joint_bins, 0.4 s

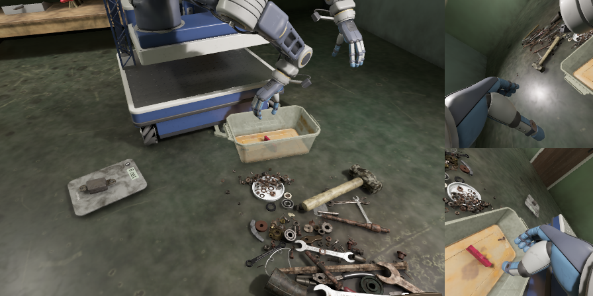R joints -20 93 53 98 98 -87 25, 439 143 134, 0 0 -100, 3 -100 0, 41, tips 13 13 104, 17 66 105, 3 66 105, -11 66 102. L joints 59 46 -9 132 -70 -42 7, 439 427 278, 0 0 -100, -100 0 0, 81, tips 13 10 103, 18 -89 104, 3 -89 105, -11 -90 102. Torso joints 19. Camera 1187 -274 666, -74 25 -62, 35 94 -5

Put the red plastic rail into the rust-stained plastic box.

139 110 136 166 137 125 147 127 128 128 128 128 128 128 128 128 128 128 128 128 128 128 128 128 128 128 128 255 128 128 128 128 128 128 128 128 128 128 128 128 128
